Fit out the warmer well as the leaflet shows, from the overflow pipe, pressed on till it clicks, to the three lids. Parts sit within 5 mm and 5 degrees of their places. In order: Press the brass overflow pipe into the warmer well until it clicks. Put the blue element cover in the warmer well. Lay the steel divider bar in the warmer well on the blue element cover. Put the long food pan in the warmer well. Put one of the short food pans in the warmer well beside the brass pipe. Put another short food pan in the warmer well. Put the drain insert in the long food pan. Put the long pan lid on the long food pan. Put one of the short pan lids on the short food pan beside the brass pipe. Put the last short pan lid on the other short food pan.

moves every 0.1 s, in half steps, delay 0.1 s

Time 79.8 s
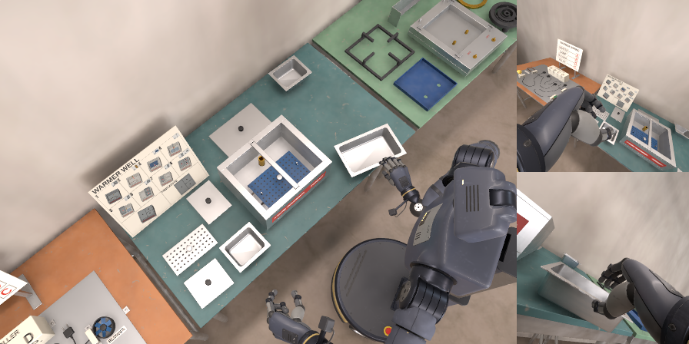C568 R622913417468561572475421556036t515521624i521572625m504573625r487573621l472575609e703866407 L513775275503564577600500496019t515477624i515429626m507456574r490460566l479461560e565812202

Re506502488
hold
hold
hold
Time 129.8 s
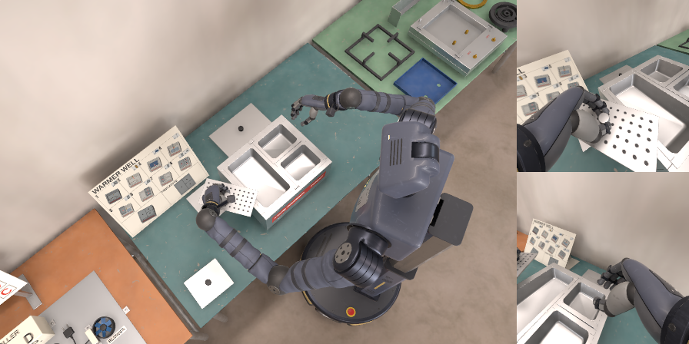C568 R531850442457586474424481563025t515527624i521567625m504566625r488567621l472569609e645847447 L466876380543589518539500408015t515467623i523438625m505436624r490458556l478458551e510853298

L570500562500538500500
L570504562500538500500e494488546
L570510562500536500500e490484542
L566514557500534500500
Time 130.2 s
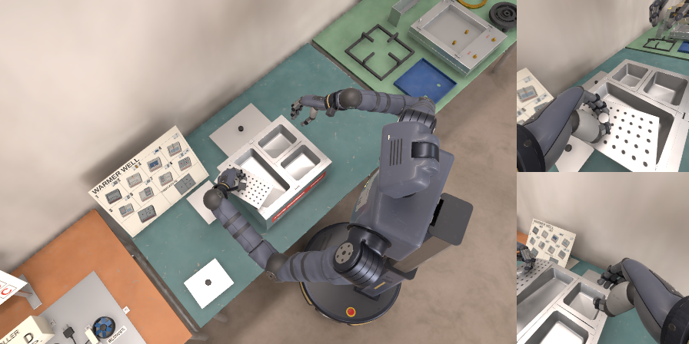C568 R531850442457586474424481563025t515527624i521567625m504566625r488567621l472569609e645847447 L481876393546588505511500401015t514467623i523438625m505436624r490457556l478458551e509851308

L551514544500526500500
L534510529502516499500
L518506516502508499500
hold
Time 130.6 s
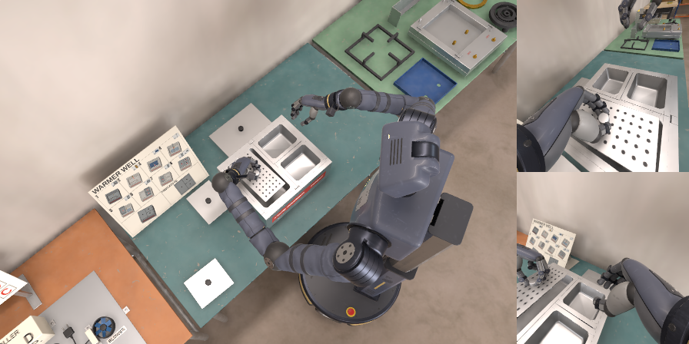C568 R531850442457586474424481563025t515527624i521567625m504566625r488567621l472569609e645847447 L491879401547588498494500400015t514467623i523438625m505436624r490457556l478458551e509849315

L501498502
hold
hold
hold
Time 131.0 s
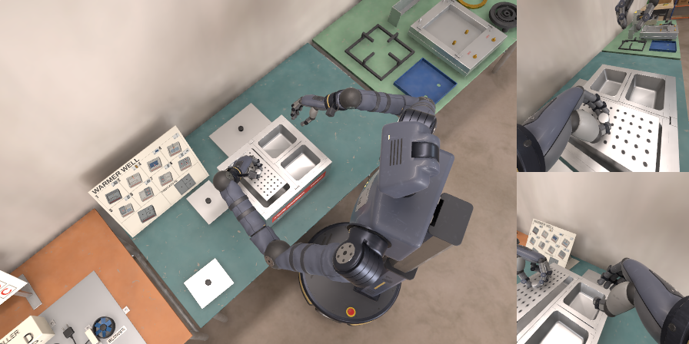C568 R531850442457586474424481563025t515527624i521567625m504566625r488567621l472569609e645847447 L492880402547588498494501400015t514467623i523438625m505436624r490457556l478458551e510849315

L503512497501502504500
L503528495501504507500
L503548495499502506500
L502560499
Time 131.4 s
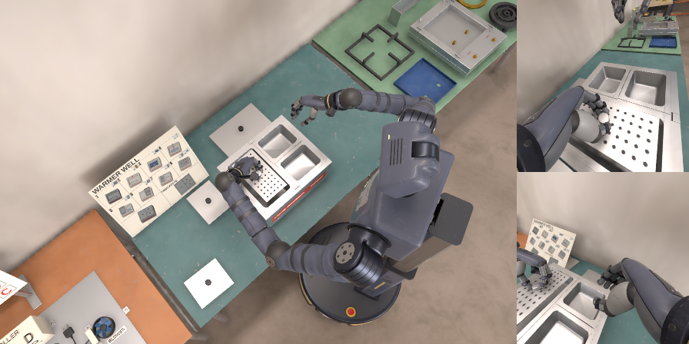C568 R531850442457586474424481563025t515527624i521567625m504566625r488567621l472569609e645847447 L492885401544590497492500400015t514467623i523438625m505436624r490457556l478458551e511851314

L501562502
L500554500
L499542498
L499528498
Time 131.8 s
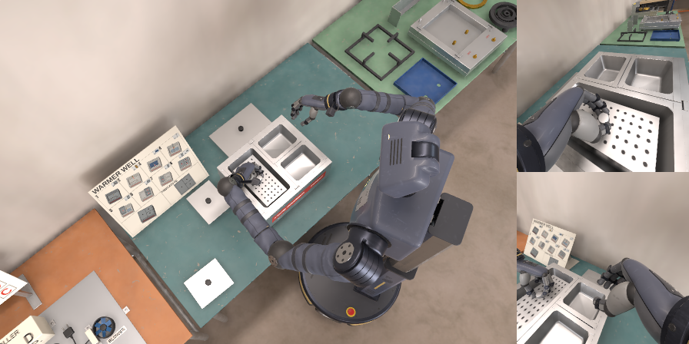C568 R531850442457586474424481563025t515527624i521567625m504566625r488567621l472569609e645847447 L492897401544590497492500400015t514467623i523438625m505436624r490457556l478458551e513852316

L500514500
L502506499
hold
L500500500
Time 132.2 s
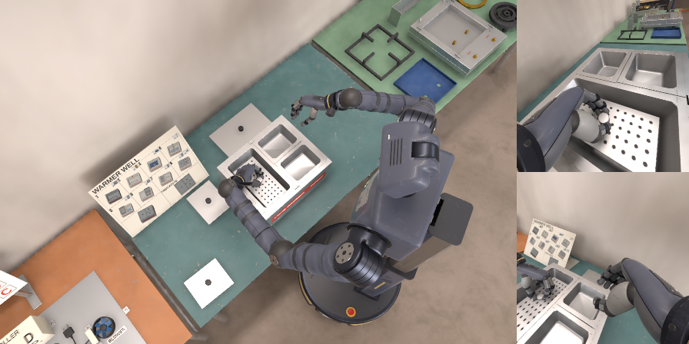C568 R531850442457586474424481563025t515527624i521567625m504566625r488567621l472569609e645847447 L492899401544590497492500400015t514467623i523438625m505436624r490457556l478458551e513852316

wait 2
Lt501488496i499506498m501506498
Lt500501500i500501500m500501500
Lt500501500i500498500m500499500
Lt500502500i500497500m499497500
Lt500503500i500496500m500496500
Lt500509500i500492500m500492500r500501502l500501501
Lt500510500i500492500r500502504l501502505
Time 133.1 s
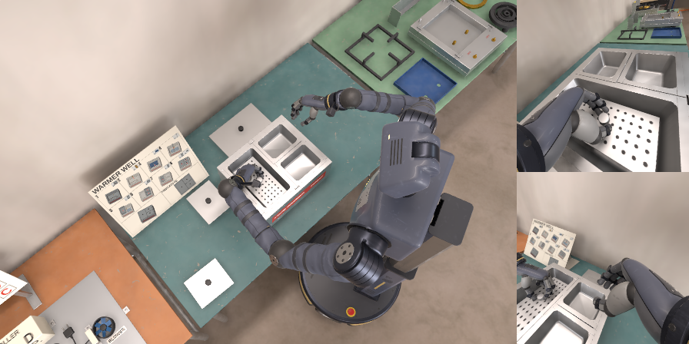C568 R531850442457586474424481563025t515527624i521567625m504566625r488567621l472569609e645847447 L492899401544590497492500400027t514473624i523433625m505430625r490457557l478458551e513852316

Li500494500m501496500r500501503l500501503
Lt501503501i500497501m501499501r500501506l501502503
Ll501502503
Li500499500r500501505
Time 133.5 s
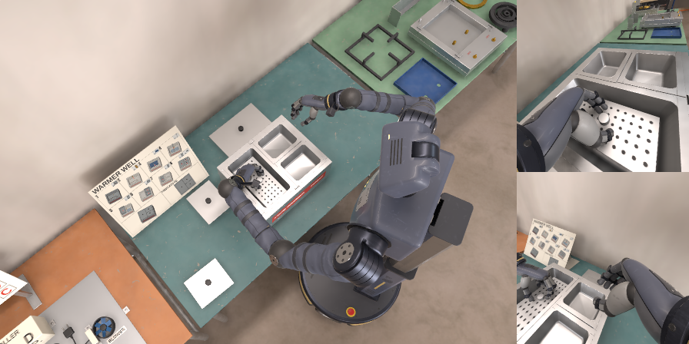C568 R531850442457586474424481563025t515527624i521567625m504566625r488567621l472569609e645847447 L492899401544590497492500400039t515480624i523426626m506426625r490459563l479461556e513852316

Lr500500502l500500502
Lr500500502l500500502
hold
Ll500500501
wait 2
Rt500499500i501502501
Rt500491502i501511503m500506502r500495498l500499500
Rt500477502i502521502m501519502r501480485l503487495
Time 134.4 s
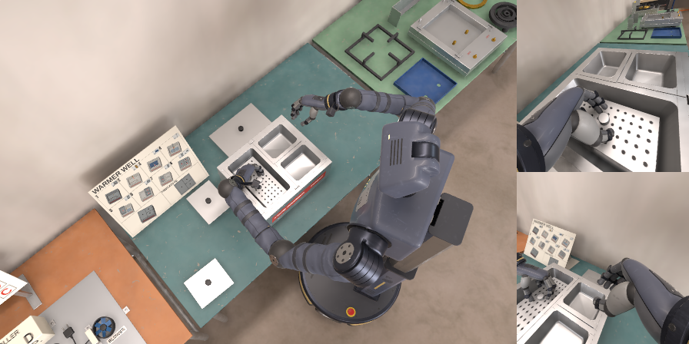C568 R531850442457586474424481563026t515526624i521568626m504567625r488567621l472569609e645847447 L492899401544590497492500400039t515480625i523426625m506426626r490460566l479461559e513852316

Rt501469500i502531499m502529501r502474466l507472479
Rt501471497i502527497m502530499r502481455l507472461
Ri501517497m502522498r501494463l503486460
Rm501511498r500500484l500497476
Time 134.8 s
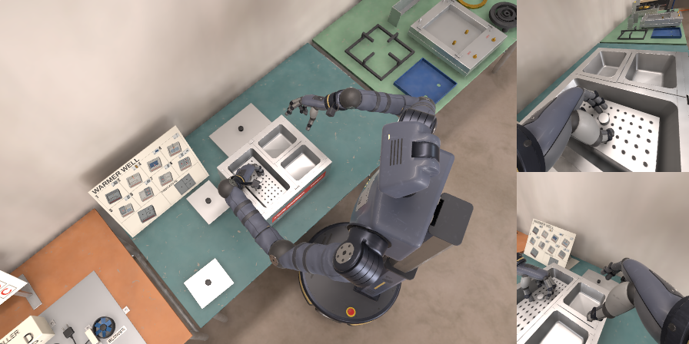C568 R531850442457586474424481563093t515493624i524602625m506599627r490539578l479538578e645847447 L492899401544590497492500400039t515480625i523426625m506426626r490460566l479461559e513852316

Rl500501492
Rr500500498l501500498
R492500506499498498500t500508501i500491501m500492500r500501497l500501497 L500488500
R479496515496496498500t500511501i500488500m500488500 L500468500
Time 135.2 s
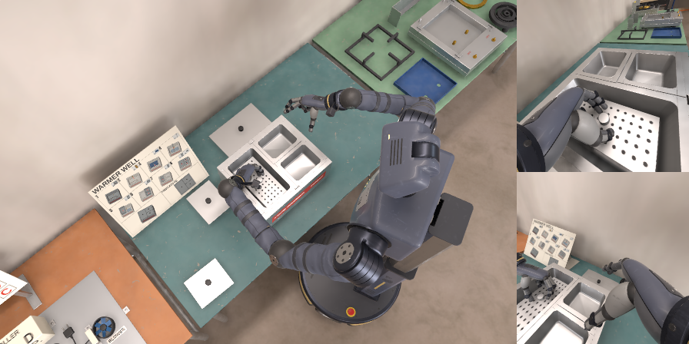C568 R531850442457586474424481563096t515488623i524604625m506606625r490540569l479538562e645847447 L492899401544590497492500400039t515480625i523426625m506426626r490460566l479461559e513852316

R457492530494492499500t499513501i500489500m500488500 L494446489502496499500
R437488543490488500500t499512500i500490499m500488500 L483430473503488497500
R422486553487486500500t500512500i500488500m500488500 L474420455505480496500e484502436
R416484555486486498500t500512500i500488500m500488500 L468416444503474495500e477494421
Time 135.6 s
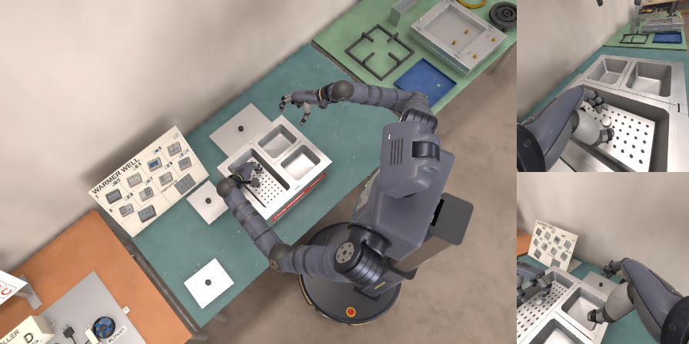C568 R521848449460585466420485558069t515505625i523588625m506590625r490540567l479539560e632844455 L490887398545590501498502400039t515480625i523426625m506426626r490460566l479461559e511853308

R414484556486484498500t500510500i500495500m500494500 L463418435505472493500e480492421
R414484556487484500500t500503500i500496500m500495500 L460420432505470493500
R416484558487486500500t500502500m500496500 L458424429505470493500
R416486558487486500500t500502500i500497500m500497500r500500499 L455428428505470493500
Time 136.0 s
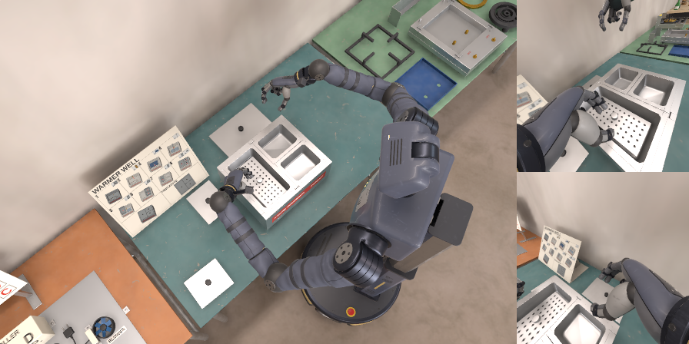C568 R505845459465582454414491550050t515515625i523579625m506581625r490540567l479539560e617841460 L483871386546588513517505402039t515480625i523426625m506426626r490460566l479461559e509852295

R414486559487486500500t501513498i500493499m500494498r500500497l500500498 L454432427505470493500
R413486558489484499500t500503500i500498500m500498500r500500499l501500500 L451434424505468493500
R417486554489486499500t500498500i500502500m500501500r500500501 L454438424507470492500
R425486547489488499500l500500501 L456442430506472495500
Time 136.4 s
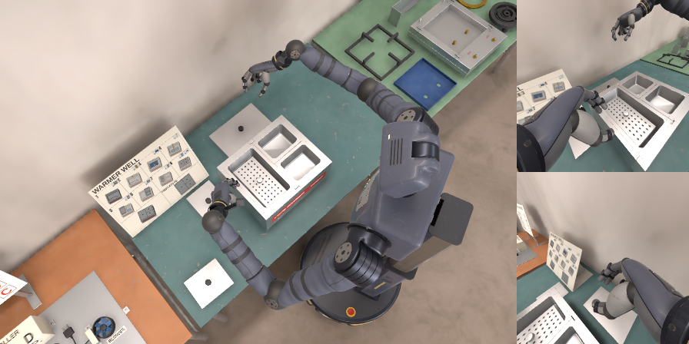C568 R487842471472577443409497541037t515522624i523573625m506575624r490540565l479539559e593834462 L473856371545585527540508409039t515480625i523426625m506426626r490460566l479461559e508849281

R436488542492490499500 L459444433506472495500
R450490533494492499500 L458442431505470493500
R464496522496494501500 L455440426505470493500
R482498509 L453438422505468493500
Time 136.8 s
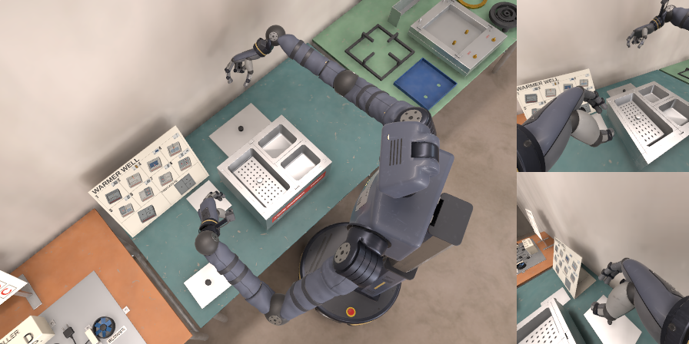C568 R474839479477572435405500533046t515517624i523577625m506578625r490540566l478539560e572820460 L464844356541582540559510420039t515480625i523426625m506426626r490460566l479461559e509846271

L452440421506468495500
R501500502502500499500 L454440424506470495500
L460444432503472495500e499480473
R500500500 L470460450502478496500
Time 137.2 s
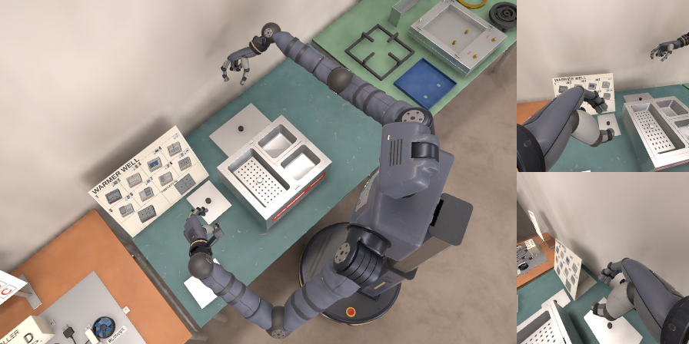C568 R471839481479572434405500531046t515517624i523577625m506578625r490540566l478539560e567814459 L452829338532578554578510438039t515480625i523426625m506426626r490460566l479461559e509840260

L479476468503486497500
L489488483502494499500
R500500500 L495494494500498500500
hold
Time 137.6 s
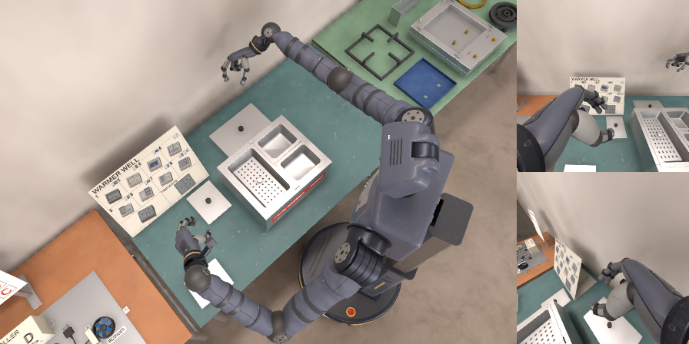C568 R471839481479572434405500531046t515517624i523577625m506578625r490540566l478539560e567815459 L448824332529577558583510446039t515480625i523426625m506426626r490460566l479461559e509839258

hold
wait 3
L503502500
hold
hold
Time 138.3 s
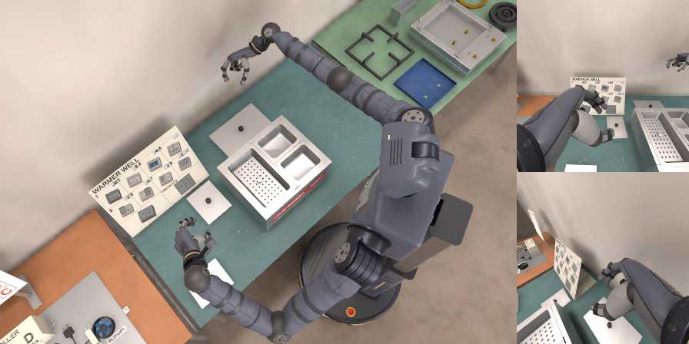C568 R471839481479572434405500531046t515517624i523577625m506578625r490540566l478539560e567815459 L448824332529577558584510446039t515480625i523426625m506426626r490460566l479461559e509839258

hold
R500502500 L500502500
R500508500e500510500 L500508500e499508498
R500516500e501520502 L500516500e499516498
R500524500e501528502 L500524500e498524501
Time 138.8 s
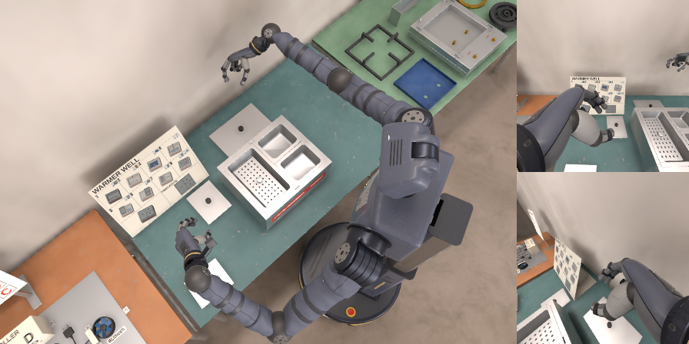C568 R471841481479572434405500531046t515517624i523577625m506578625r490540566l478539560e567817459 L448826332529577558584510446039t515480625i523426625m506426626r490460566l479461559e509841258

R500530500e500532500 L500530500e500532500
R500540500e500540500 L500540500e500540500
R500548500e500546500 L500546500e501546502
R500554500e502548499 L500554500e503548500
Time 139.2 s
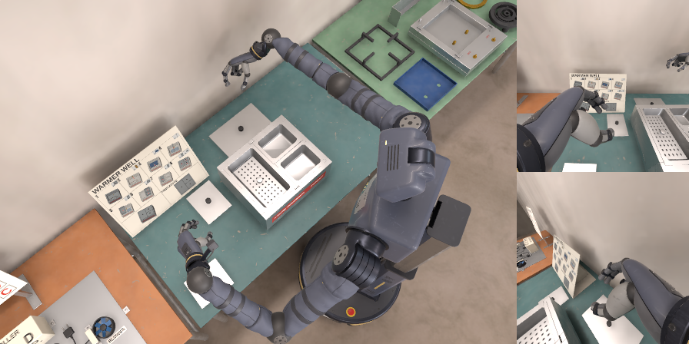C568 R471848481479572434405500531046t515517624i523577625m506578625r490540566l478539560e567822459 L448833332528577558584510446039t515480625i523426625m506426626r490460566l479461559e509846258

R500554500e500548497 L500554500e504548499
R500550500e499546498 L500550500e503546500
R500542500e500544500 L500542500e500544500
R500540500e501544502 L500542500e500544500
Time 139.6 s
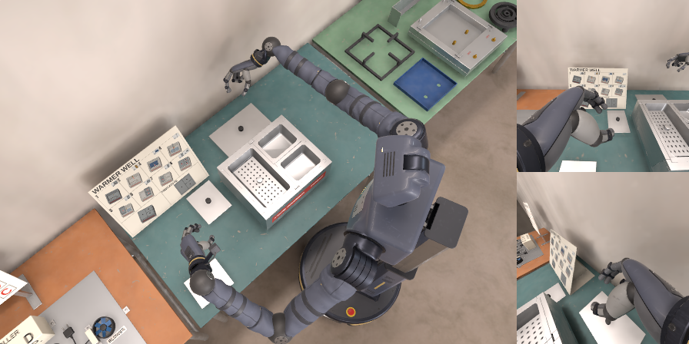C568 R471860481479572434405500531046t515517624i523577625m506578625r490540566l478539560e567835458 L448845332529577558584510446039t515480625i523426625m506426626r490460566l479461559e510859258

R501544502e500546500 L500546500e500546500
R501548502e502548499 L500546500e501546502
R500544500e502546499 L500542500e500544500
R500542500e500544500 L502542499e500542500
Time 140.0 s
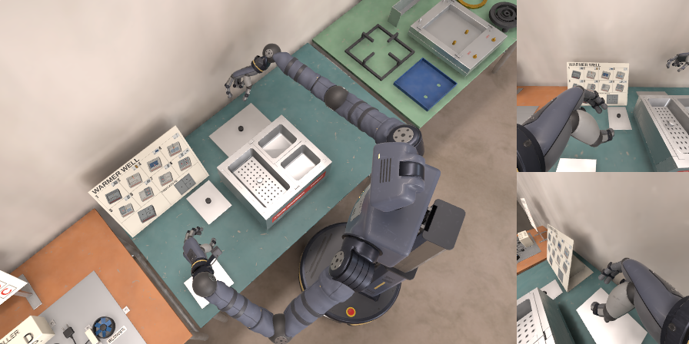C568 R471870481478572434405500531046t515517624i523577625m506578625r490540566l478539560e567845458 L448855332529577558584510446039t515480625i523426625m506426626r490460566l479461559e510869258

R500544500e500544500 L502544499e502544499
R502544499e500546500 L500542500e500544500
R500542500e503546500 L500544500e500544500
R500544500e500546500 L500546500e500544500
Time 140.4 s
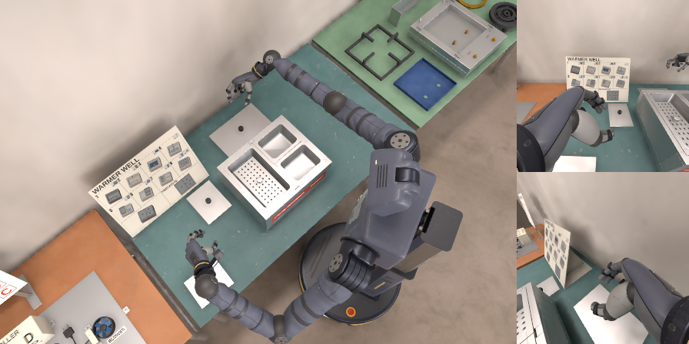C568 R471879481478572434405500531046t515517624i523577625m506578625r490540566l478539560e567854458 L448865332528577558584510446039t515480625i523426625m506426626r490460566l479461559e510878258

R500546500e500546500 L500546500e501546502
R500546500e500546500 L500544500e501544502
R500542500e501544502 L500542500e500542500
R500540500e501544502 L500540500e500542500
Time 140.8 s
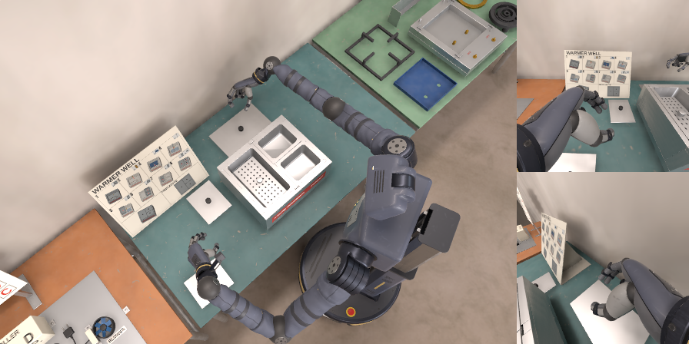C568 R471889481479572434405500531046t515517624i523577625m506578625r490540566l478539560e567864458 L448874332529577558584510446039t515480625i523426625m506426626r490460566l479461559e510888258

R500544500e500546500 L500544500e500544500
R500544500e500546500 L502544499e500546500
R500548500e500548500 L502548499e501546502
R500546500e500546500 L500546500e500546500
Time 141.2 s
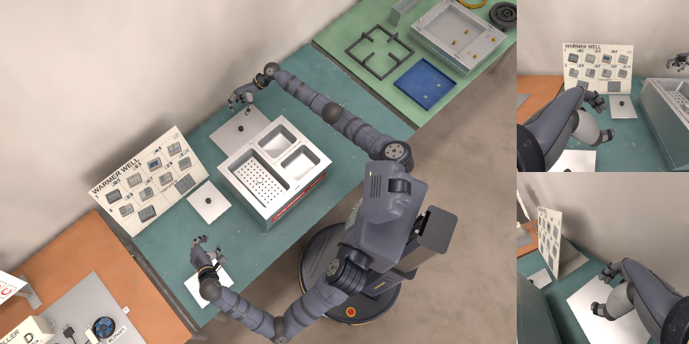C568 R471899481478572434405500531046t515517624i523577625m506578625r490540566l478539560e567873458 L448884332529577558584510446039t515480625i523426625m506426626r490460566l479461559e510898258

R502546499e500546500 L501546502e500544500
R500542500e500544500 L500542500e500542500
R500544500e500544500 L500544500e500544500
R500542500e501544502 L500542500e498544501
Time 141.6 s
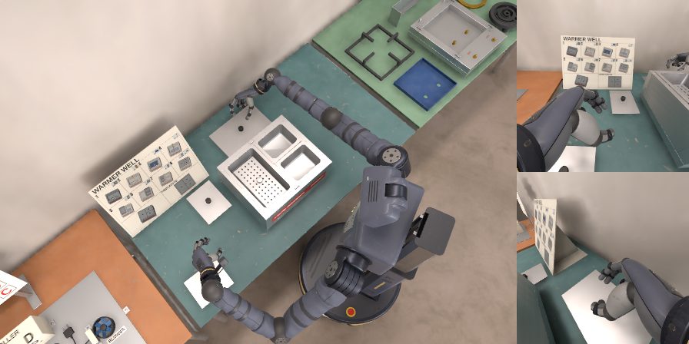C568 R471908481479572434405500531046t515517624i523577625m506578625r490540566l478539560e567883458 L448893332528577558584510446039t515480625i523426625m506426626r490460566l479461559e510907258

R500536500e501544502 L500536500e496540501
R501526502e501536502 L500526500e496534501
R500518500e500524500 L500518500e497522500
R500510500 L502510499e500512500
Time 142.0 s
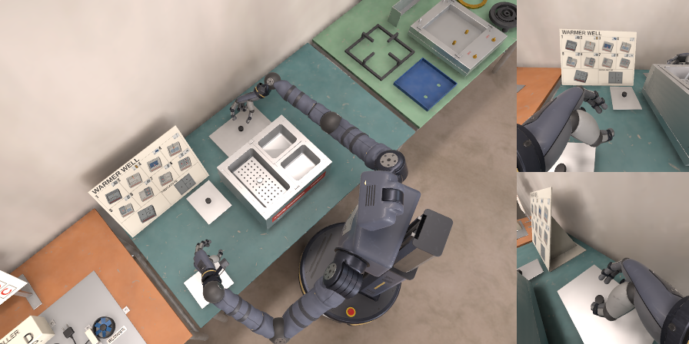C568 R471914481478572434405500531046t515517624i523577625m506578625r490540566l478539560e567890459 L448900332528577558584510446039t515480625i523426625m506426626r490460566l479461559e509914258

hold
hold
hold
hold
R499518496
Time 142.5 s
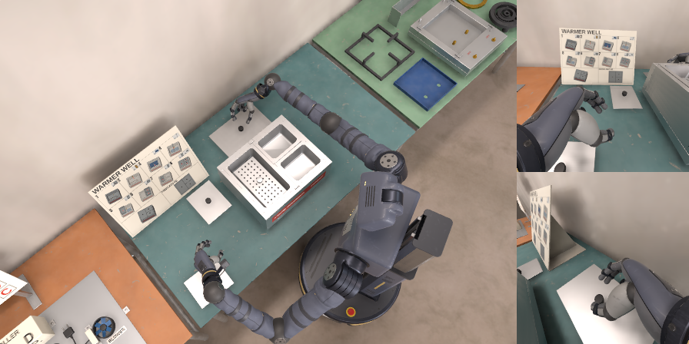C568 R471915481479572434405500531046t515517624i523577625m506578625r490540566l478539560e567891459 L448900332528577558584510446039t515480625i523426625m506426626r490460566l479461559e509915258

R498536491
R496550488
R494554489t500505500i500496500m500496500
R495548491t500513500i500489500m500489500
